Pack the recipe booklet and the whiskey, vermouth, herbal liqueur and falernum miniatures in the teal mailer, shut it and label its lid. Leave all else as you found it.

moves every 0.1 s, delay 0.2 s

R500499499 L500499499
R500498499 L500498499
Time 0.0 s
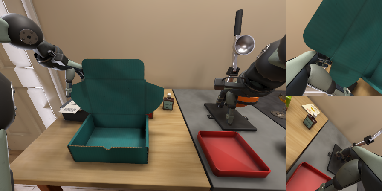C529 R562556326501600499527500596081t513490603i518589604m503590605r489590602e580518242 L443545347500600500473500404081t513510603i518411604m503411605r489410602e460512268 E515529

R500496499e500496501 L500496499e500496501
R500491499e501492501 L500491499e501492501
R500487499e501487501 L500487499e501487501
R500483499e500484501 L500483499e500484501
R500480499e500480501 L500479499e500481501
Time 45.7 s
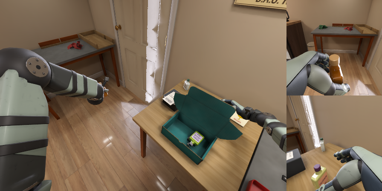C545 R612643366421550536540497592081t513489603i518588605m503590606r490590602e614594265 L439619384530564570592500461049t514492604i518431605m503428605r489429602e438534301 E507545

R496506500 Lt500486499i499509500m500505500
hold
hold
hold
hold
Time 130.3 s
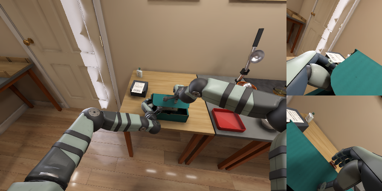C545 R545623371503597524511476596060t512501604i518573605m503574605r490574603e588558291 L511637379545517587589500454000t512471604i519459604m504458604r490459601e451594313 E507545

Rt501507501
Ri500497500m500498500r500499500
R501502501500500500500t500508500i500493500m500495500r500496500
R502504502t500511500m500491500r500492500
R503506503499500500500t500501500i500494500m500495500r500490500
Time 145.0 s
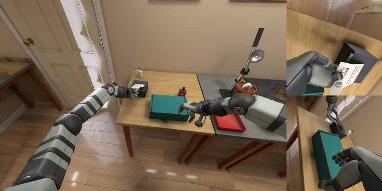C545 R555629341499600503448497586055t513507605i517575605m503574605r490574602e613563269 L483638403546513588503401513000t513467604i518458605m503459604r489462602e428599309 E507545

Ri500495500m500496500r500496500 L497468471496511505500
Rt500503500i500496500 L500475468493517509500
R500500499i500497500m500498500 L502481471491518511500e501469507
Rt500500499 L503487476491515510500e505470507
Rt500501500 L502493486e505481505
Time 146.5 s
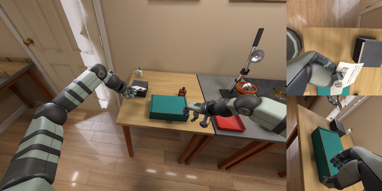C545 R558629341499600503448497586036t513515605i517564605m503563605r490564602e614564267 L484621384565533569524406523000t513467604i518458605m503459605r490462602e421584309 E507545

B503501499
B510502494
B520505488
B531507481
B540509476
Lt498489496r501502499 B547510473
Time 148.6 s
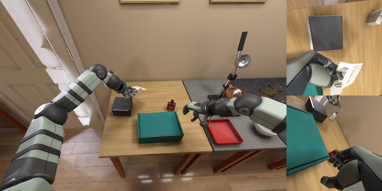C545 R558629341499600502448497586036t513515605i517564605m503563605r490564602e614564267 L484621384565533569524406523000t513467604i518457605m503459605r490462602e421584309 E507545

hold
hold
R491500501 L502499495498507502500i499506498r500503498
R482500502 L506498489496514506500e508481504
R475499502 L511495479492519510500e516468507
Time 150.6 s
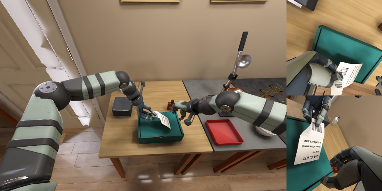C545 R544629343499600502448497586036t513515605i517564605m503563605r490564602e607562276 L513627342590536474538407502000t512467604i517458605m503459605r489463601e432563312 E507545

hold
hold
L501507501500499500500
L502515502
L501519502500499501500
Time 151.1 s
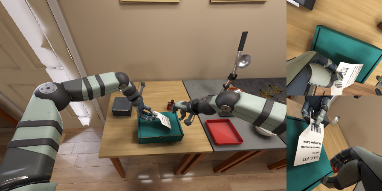C545 R544629343499600502448497586036t513515605i517564605m503563605r490564602e607562276 L513627343590536474537407502000t512467604i517458605m503459605r489463601e431564312 E507545

R498500499 L499518502500499503500
R493504499 L496516501500499504500
R486510498500499500500 L495514499499499506500
R479515498 L494511498499500507500
R476518498500499500500 L495509499500500508500
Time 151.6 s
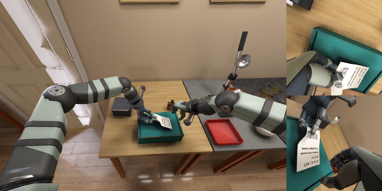C545 R542631343499600502448497586036t513515605i517564605m503563605r490564602e605562278 L513637344589539476541409503000t512467604i517458605m503459605r489463601e435568313 E507545

R477520497 L496507499500500508500
R480520497500499500500 L498506499500500507500
R487517498
R493515499 L499501498
R497513499 Lt498490496
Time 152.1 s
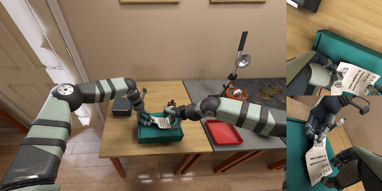C545 R531640342499600502447498585036t513515605i517564605m503563605r490564602e599566284 L511642344583550475553415504000t512467604i517458605m503459605r489463601e441566314 E507545

R499511499 L499499499
R500506499
Li500504498r502503498
Lt498493498i500502500m501503499r501502499
hold
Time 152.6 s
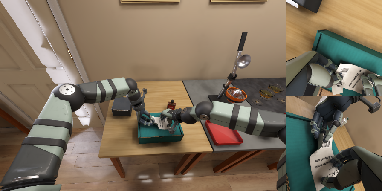C545 R530645342498600503447497585037t513515605i517564605m503563605r490564602e598568286 L511642344583550476553415503000t512467604i517459604m503459605r489462602e441566314 E507545

Lr501503498
Ri501499500 Li500502499m500502499
Lt499496498i500501499m500501499r501502499
L500499499t500500499i500500499m499500500r499500500
Lt500501500i500499500m500499500r500499500
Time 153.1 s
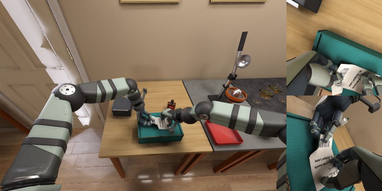C545 R530645342499600502447497585037t513514605i517564605m503563605r490564602e598568286 L511642344583550476553415503000t512468604i517459605m504458606r489462602e441567314 E507545

Rt499501500 Lr500499500
Rt499502499 Lt500501500i500498500m500499500r500499500
Lt500501500i500498500m500498500r500498500
Lt500505500i500494500m500495500r500495499
Lt500508500i500488500m500489499r500489500
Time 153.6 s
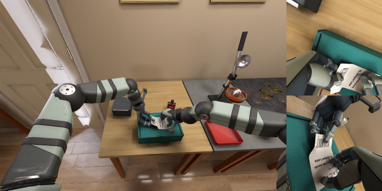C545 R530645342499600502447497585037t513514604i518563605m503563605r490564602e598568286 L511642344583550476553415503000t512470604i518457605m503457606r489460603e441566314 E507545

Lt501508500i500485500m500489500r500487500
Ri499500500 Lt501505500i500490500m500489500r501490500
Lt501501500i500496501m500490500r501493500
Rt499502501 Li500497501m501491500
L493503499i500497501m501491500
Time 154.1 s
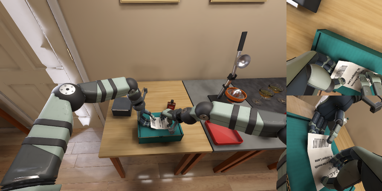C545 R530645343498600503447497585036t513515604i518564605m503564605r490564602e598569286 L512641344583550476552415503018t512478604i518446604m503449605r489446602e441566314 E507545

L488502499m500490501
L482501499i500498501m500490502
L479500499i500500501m500490502
R500504499t499501500 L477498498i500501500m500491502
L477496498m500491502
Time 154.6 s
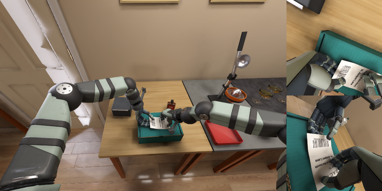C545 R530645343498600502447497585035t513516605i517563605m503563605r490564602e598569286 L509640344583551476553415503020t513477604i518443605m504446604r490444602e438565314 E507545

R500500498 L475494497500500499500i500501499m500493502
R500493499e502499498 L475490497500500497500
R492489498e497498502 L475486497500500496500m499499501
R478491497t500499500e487499510 L476481497500500495500m499505500
R474499496t501499500 L478480496500500495500m500507499
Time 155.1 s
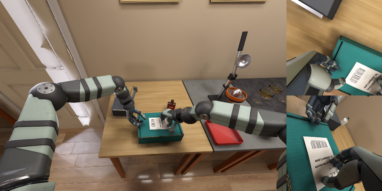C545 R530643342499600502447498585035t512516605i517563605m503563605r490564602e598567285 L496636343584549476551414504024t513477604i518444605m504437606r490444602e425562310 E507545

R484510497 L480483497500500495500
R496512499 L483486498500500496500
L487488498500500497500
R502499499 L491491498500500498500m500501500
R502492499m500501500 L496495499
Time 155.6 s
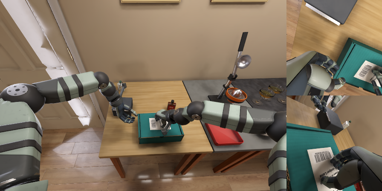C545 R523645341499600502447498585036t513515605i517563605m503563605r490564602e594569289 L487629342588542476544410503021t513477604i518444605m504443605r490444602e416560306 E507545

R493489499 L499498499500500499500
R478491498
R475501496 L500500498
R485509498
R496512499
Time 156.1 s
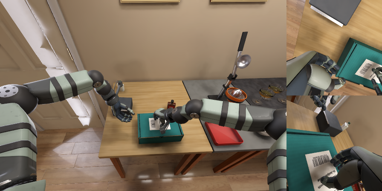C545 R519642341499600502447498585036t513515605i517563605m503564605r490564602e590567291 L484626342589540476542409503020t513477604i518444605m504444605r490444602e412560304 E507545

R501507499
R502499498
R502492498
R493489499
R478491498e483498508
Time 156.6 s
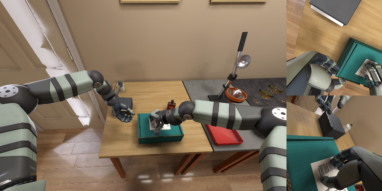C545 R515645341499600502447498585036t513515605i517563605m503564605r490564602e588568293 L484627342589540476542409503020t513477604i518444605m504444605r490444602e413560304 E507545

R474500496e480505510
R485510497
R497512499
R501507499
hold
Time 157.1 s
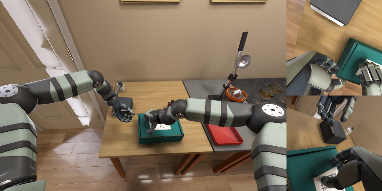C545 R508645340499600502447498585036t513515605i517563605m503564605r490564602e582569296 L484626342589540476542409503020t513477604i518444605m504444605r490444602e413560304 E507545

hold
Rt499500500
hold
hold
R502496499t500496500i500504500m500503500r500503500 L501496499t500504500i500496500m500496500r500496500
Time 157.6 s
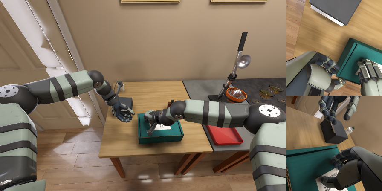C545 R507645340499600502447498585036t513515604i517563605m503564605r490564602e581569296 L484626342589540476542409503020t513477604i518444605m504444605r490444602e413560304 E507545

R502489499t500491500i500507500m500507500r500507500 L500493499t500508500i500493500m500492500r500493500
R502480499t500488500i500510500m500510500r500510500 L499491498t500511500i500490500m500489500r500490500
R503475498t500488500i500511500m500511500r500511500 L497490496t500512500i500489500m500488500r500489500
R509472497t500489500i500512500m500511500r500512500 L495489494t500512500i500488500m500489500r500488500
R516471497t500489500i500511500m500511500r500512500 L493490493t500512500i500488500m500489500r500488500
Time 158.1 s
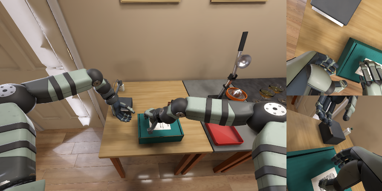C545 R508638340499600502447498585056t512504605i517573605m503573605r490574603e582565295 L484623341589540476542409503040t513487604i518435605m504434606r490434602e412558303 E507545

R526473497t500489499i500509500m500511500r500512500 L491491492t500512500i500488500m500489500r500488500
R532475497t500492499i500508499m500510500e527491482 L490490492t500512500i500489500m500488500r500489500
R536476496m500506500r500505499e529494480 L489490491t500512499i500489499m500488499r500490500
R536477495 L489491490t500509499i500491499m500490500r500492500
R534477496 L490492491r500494499
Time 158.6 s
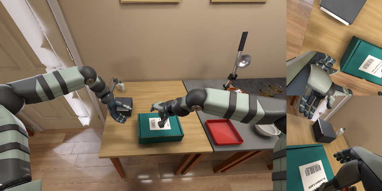C545 R521625339499600502447497585081t512491604i517588605m503589606r490589603e594558287 L479618338589540476542409503076t513505604i518416605m503416606r490416603e407556299 E507545

R532479496 L490492492m500497500e493501495
R528481497 L491493493
R524484497 L493494493r500499500
R519488498 L494494494
R514491498 L495495495
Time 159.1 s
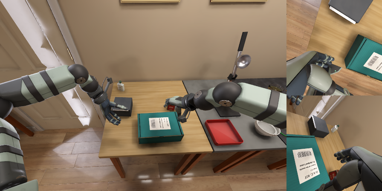C545 R537615338499600502447497585081t512490603i517589604m503589606r490590602e605554276 L474615335589540476542409503081t513510603i518411604m503410605r490410602e402555296 E507545

R508494498
hold
L500500499
hold
hold
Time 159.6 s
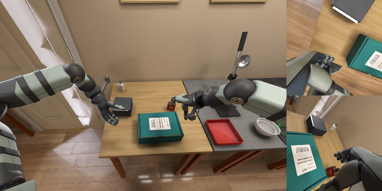C545 R540612338499600502447497585081t512490603i517589604m503589606r490590602e607554273 L472614334589540476542409503081t513510603i518411604m503410605r490410602e401555295 E507545

hold
hold
hold
hold
hold
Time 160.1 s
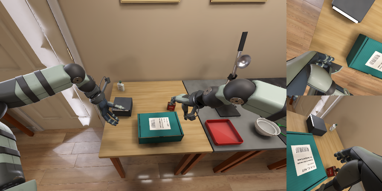C545 R540613338499600502447498585081t512490603i517589604m503589606r490590602e607554273 L472614334588540476542409503081t513510603i518411604m503410605r490410602e401555295 E507545

hold
hold
hold
hold
hold
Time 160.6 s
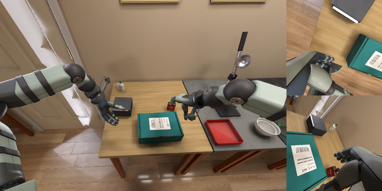C545 R540613338499600502447498585081t512490603i517589604m503589606r490590602e607554273 L472614334588540476542409503081t513510603i518411604m503410605r490410602e401555295 E507545

done
